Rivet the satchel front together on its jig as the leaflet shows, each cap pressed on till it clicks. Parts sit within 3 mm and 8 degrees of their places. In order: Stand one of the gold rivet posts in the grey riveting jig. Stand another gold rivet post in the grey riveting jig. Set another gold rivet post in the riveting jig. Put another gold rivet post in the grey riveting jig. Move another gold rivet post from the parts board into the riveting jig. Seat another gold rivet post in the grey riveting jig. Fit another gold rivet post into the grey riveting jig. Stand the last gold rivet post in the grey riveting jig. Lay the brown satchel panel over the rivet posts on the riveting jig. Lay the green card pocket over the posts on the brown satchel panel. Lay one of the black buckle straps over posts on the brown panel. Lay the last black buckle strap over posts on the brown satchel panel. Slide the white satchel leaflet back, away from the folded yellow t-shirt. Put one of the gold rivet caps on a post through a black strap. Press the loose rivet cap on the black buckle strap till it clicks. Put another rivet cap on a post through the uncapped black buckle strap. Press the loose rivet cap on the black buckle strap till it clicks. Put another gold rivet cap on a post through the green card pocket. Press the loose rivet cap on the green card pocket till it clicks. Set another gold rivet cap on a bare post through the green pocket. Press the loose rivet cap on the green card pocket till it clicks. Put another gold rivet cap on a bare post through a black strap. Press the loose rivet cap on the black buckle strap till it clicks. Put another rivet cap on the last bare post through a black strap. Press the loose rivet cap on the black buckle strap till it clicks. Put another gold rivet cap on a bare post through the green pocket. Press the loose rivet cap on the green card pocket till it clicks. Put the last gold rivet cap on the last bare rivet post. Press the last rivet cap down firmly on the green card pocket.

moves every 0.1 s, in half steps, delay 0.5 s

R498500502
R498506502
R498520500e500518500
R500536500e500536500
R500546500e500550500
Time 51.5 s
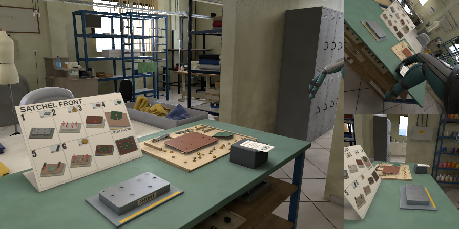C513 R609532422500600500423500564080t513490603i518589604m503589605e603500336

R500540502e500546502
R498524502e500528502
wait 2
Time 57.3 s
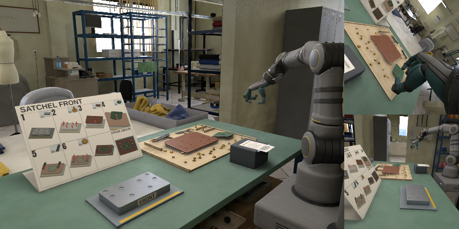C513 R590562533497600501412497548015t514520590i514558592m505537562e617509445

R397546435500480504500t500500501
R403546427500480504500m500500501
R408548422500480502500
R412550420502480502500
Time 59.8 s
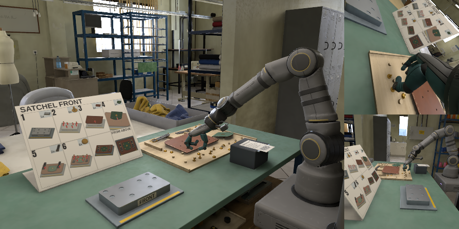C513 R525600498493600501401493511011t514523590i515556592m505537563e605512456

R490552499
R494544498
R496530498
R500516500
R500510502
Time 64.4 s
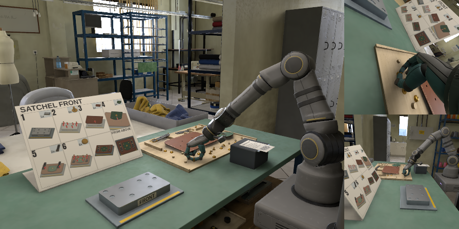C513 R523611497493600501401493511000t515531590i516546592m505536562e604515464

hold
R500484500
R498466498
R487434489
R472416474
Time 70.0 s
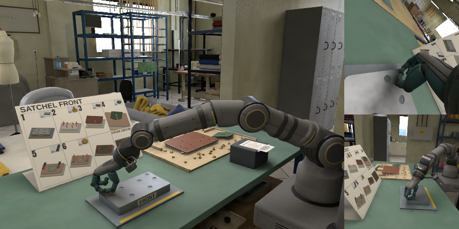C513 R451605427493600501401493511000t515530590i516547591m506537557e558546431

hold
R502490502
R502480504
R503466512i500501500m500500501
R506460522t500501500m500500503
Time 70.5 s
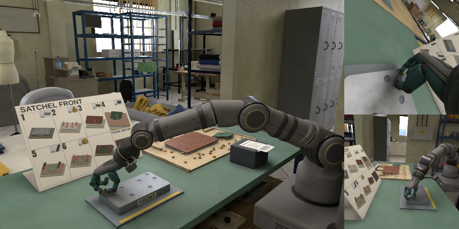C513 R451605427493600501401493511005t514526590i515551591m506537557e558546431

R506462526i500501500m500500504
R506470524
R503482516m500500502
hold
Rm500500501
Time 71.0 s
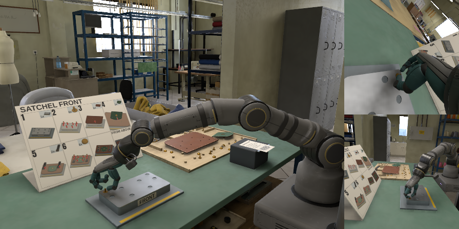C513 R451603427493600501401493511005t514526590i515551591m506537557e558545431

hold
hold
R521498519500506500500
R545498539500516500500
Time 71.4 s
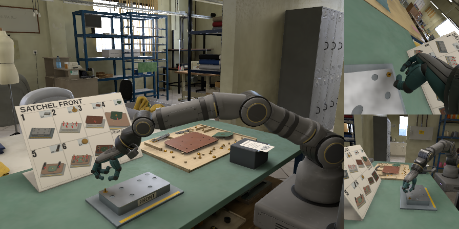C513 R452597431493600501401493511005t515527590i515552592m506536561e559542433

R571496565500526500500
R588496580500532500500
R596496587500536500500
R599496589500538498500
R599496589500538498500
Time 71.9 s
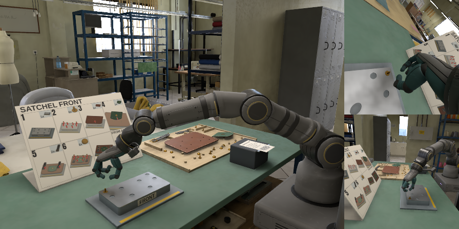C513 R453597433493600501401493513004t515527590i515552592m506536562e560541433

R599496589500538498500
R599496589500538498500
R599496589500538498500
R599496591500538498500
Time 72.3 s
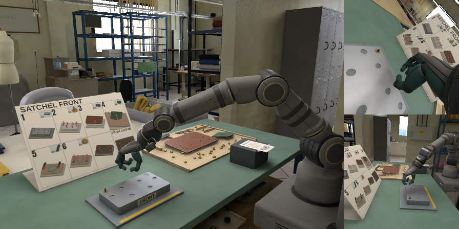C513 R469596446493600502406492532004t515527590i515552592m506536562e570528432

R599496591500540500500e544478493
R597496591500540500500e540480493
R597494589502538498500
R597494591502538498500
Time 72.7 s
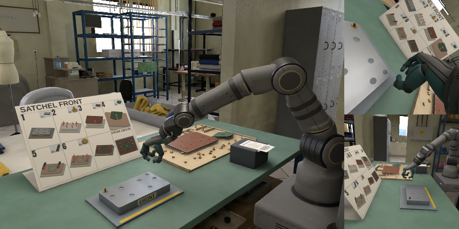C513 R486596462494600503415493553004t515527590i515552592m506536562e581519431

R599496591502538498500
R597498591500538498500
R594500587500536498500
R584520578500530500500
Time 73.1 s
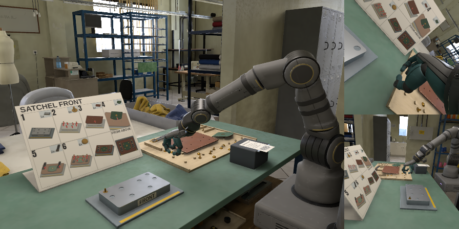C513 R504595478494600504431493572004t515527590i515552592m506536562e589515430

R571540563502520500500
R549548545502512498500
R528540528
R511524513
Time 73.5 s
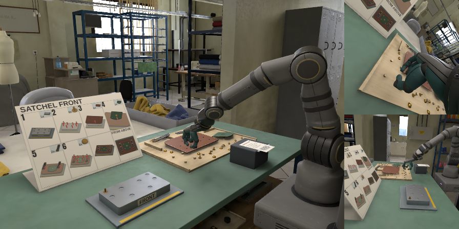C513 R523595496496600506451493587004t515527590i515552592m506536562e596511433

R504510506500500500500
hold
hold
hold
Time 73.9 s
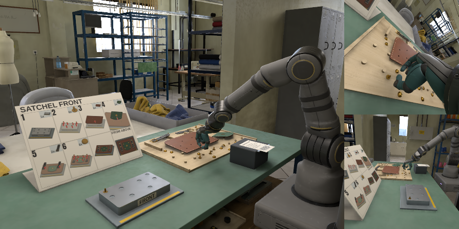C513 R533601504497600506460493591004t515527590i515552592m506536562e594512433

hold
hold
R494512498
R488524495
R483534493
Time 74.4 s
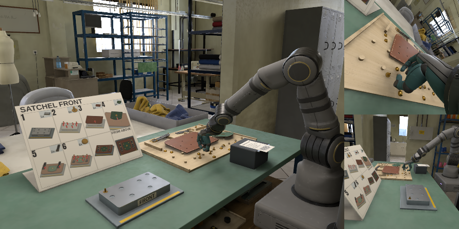C513 R534603505497600507460493591004t515527590i515552592m506536562e592513433

R485536493
R492530495
R496520498
hold
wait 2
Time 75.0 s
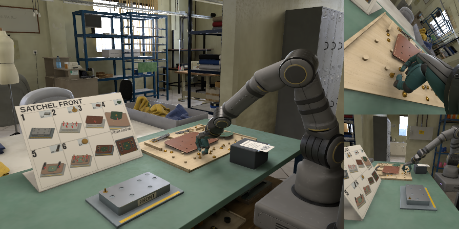C513 R532607504497600507460493591004t515527590i515552592m506536562e587516432

R502500502t500502500i500497500
Rt500504500i500495500
Rt500504500
Rt500503500i501495500
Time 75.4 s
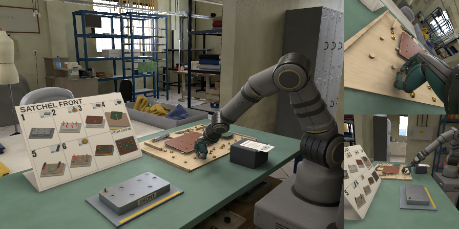C513 R531611504498600507460493591004t515527590i515552592m506536562e584517431

Rt500503500i501495500
Rt500503500i501495500
Rt500500499i500499499
Rt500501498i500499498m500500498
Rt500504498i500497498m500500497
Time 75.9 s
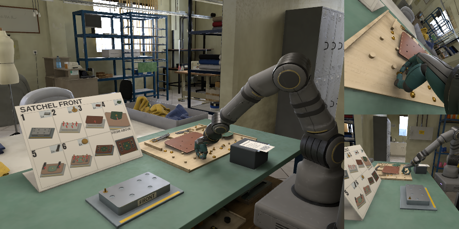C513 R531611504497600507460493591000t515530590i515548592m506536562e584517431

Rt501504499
Rm500500497
hold
hold
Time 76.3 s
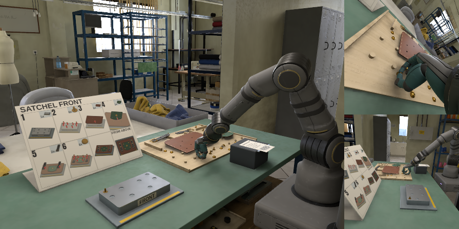C513 R531611504497600507460493591000t514531591i516545592m506536562e584517431

R500486502m500500499
R498468500
R489438491
R476420478
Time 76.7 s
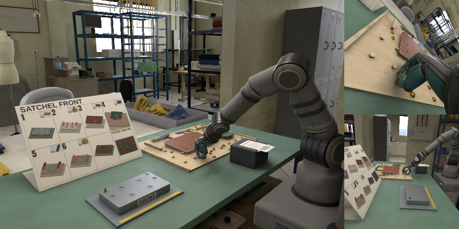C513 R531611504497600507460493591000t515531590i516545592m506536559e584517431

R455422457500502500500
R436442440500506500500
R420468425500508500500
R412488418500510500500
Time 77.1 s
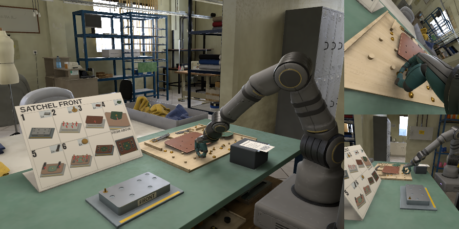C513 R531609504497600507460493591000t515531590i516545592m506537557e586516431

R410498414500510500500
R410500414498510500500
R410500414498510500500
R410500416498510500500
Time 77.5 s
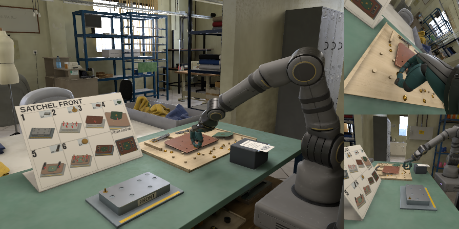C513 R524596497497600507461493592000t515532590i516545592m506537557e593513430

R410500416500510500500
R412502418500510500500
R420516423500508502500
R431530435500506502500
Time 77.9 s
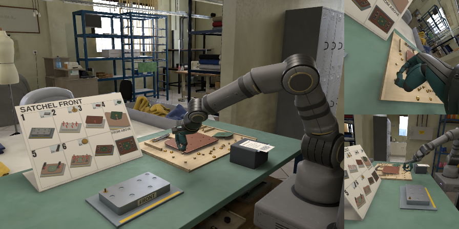C513 R508594482498600507467493594000t515532590i516545592m506537557e585518422

R451536453
R470532472
R487520489
hold
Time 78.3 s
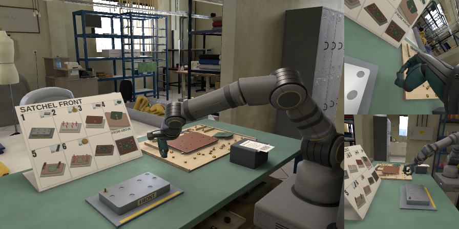C513 R490595465499600507474493596000t515532590i516545592m506537557e572531416

hold
R500498502
hold
hold
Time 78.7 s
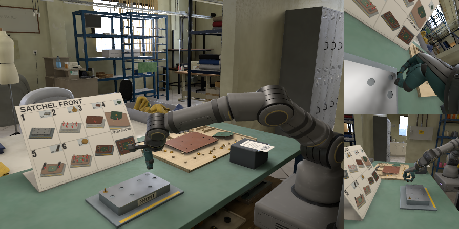C513 R481601456499600507476493597000t515532590i516545592m506537557e566538415

hold
R502508498
R504516496
R504518496
R504514500t501502499
R502510502
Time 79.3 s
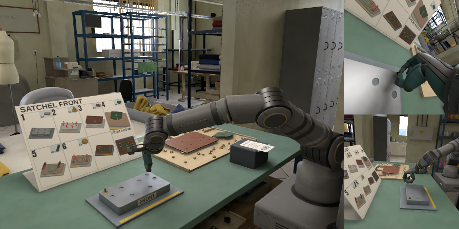C513 R481601456498600507476493597000t515531590i516545592m506537557e566538415

R502508502
R498504502t500502499
R496502500
R494502500
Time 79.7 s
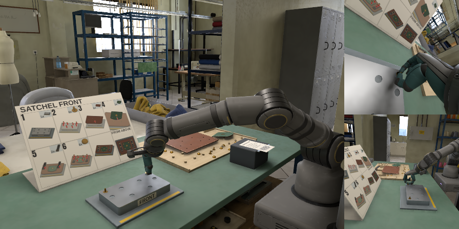C513 R481604455498600507476493597000t515531590i516545592m506537557e566539414

R494500500
R496500500
hold
hold
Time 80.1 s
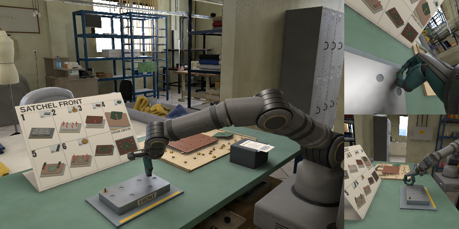C513 R481605455498600507476493597000t515531590i516545592m506537557e566539414

hold
Rt500501499i500499499
Rt499500500i500499500
Rt500499500i500501500
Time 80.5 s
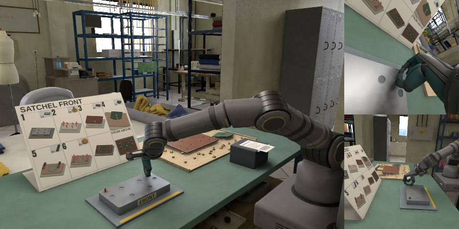C513 R480605455498600507476493597000t514531590i516545592m506537557e565540414

Rt500498500i500502500
Rt501497500i500503500
Rt500496500i499505500m500500501
Rt500497500i499505500m500500503
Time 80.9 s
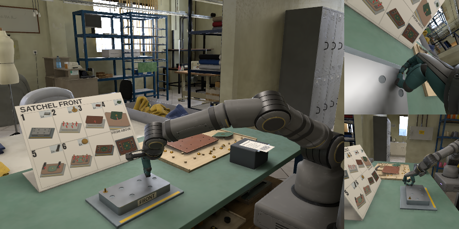C513 R480605455498600507476493597000t514531590i516545592m506537557e565540414

Rt500499500m500500504
hold
hold
R500494502m499500502
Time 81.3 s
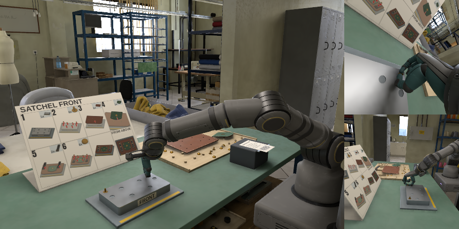C513 R480605455498600507476493597001t514529590i516547592m506537557e565540414

R500488502
R506476504
R516462505
R523458506
R521464507
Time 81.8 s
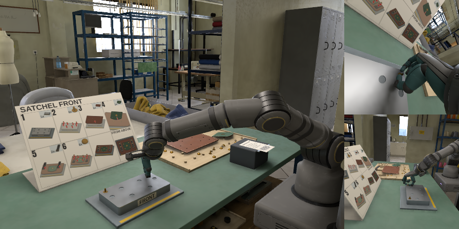C513 R480605455498600507476493597004t514527590i515552592m506536561e565540414

R515478507
R508490505
hold
hold
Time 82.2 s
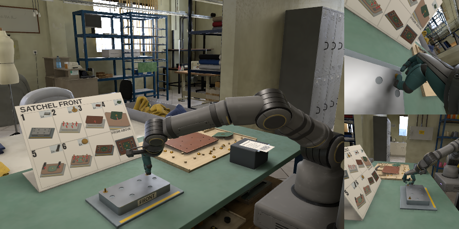C513 R481601455498600507476493597004t514527590i515552592m505536562e567537415

hold
R517498519500492500500
R535496540500482500500
R559494562500470500500
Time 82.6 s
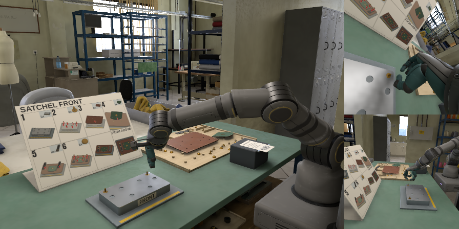C513 R484597456498600507476493597004t514527590i515552592m505536562e569535415

R572496575498464500500
R580496584500460500500
R582496586500458498500
R582496584500458498500
R580498584500458500500
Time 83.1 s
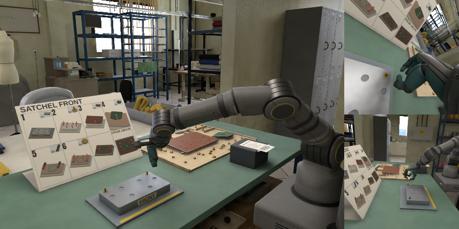C513 R486597459498600507472493596004t514527590i515552592m505536562e572531415

R580498586498458500500
R580498584498458500500
R574496577500462500500
R565494570500466500500
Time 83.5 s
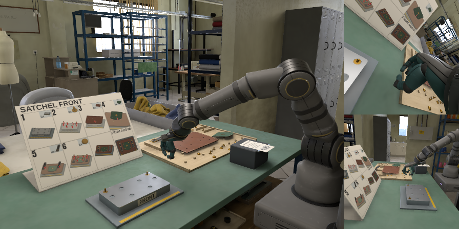C513 R501596475496600506447493584004t514527590i515552592m505536562e586517425

R559494564500468498500
R559496566500468498500
R561496566502468500500
R563496570500466502500
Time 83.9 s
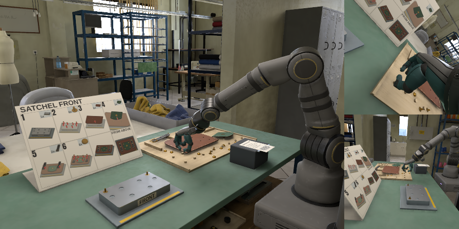C513 R514596488495600504429494570004t514527590i515552592m505536562e596512436

R570496577500462502500
R570508579500464502500
R563532572500472500500
R548546553500484500500
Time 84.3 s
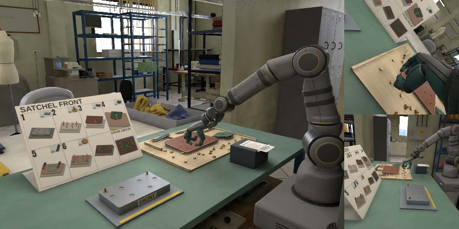C513 R526595501495600503415494552004t514527590i515552592m505536562e605510446

R530546534
R517532519
hold
hold
